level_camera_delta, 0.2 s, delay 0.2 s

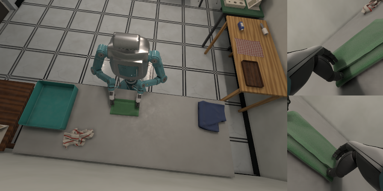R -236 1360 491, 3 97 -23, -6 -23 -97, 43, tips 15 18 124, 21 76 125, 4 76 125. L 15 1360 469, -8 97 -22, 5 22 97, 41, tips 15 -19 124, 21 -75 126, 4 -75 125. Base. Camera 2195, 6 92 38, 100 -6 0

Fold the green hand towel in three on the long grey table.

R500499506505500500514t500493500i500507500m500507500 L501500505505500499514t500507500i500494500m500494500 B500500500
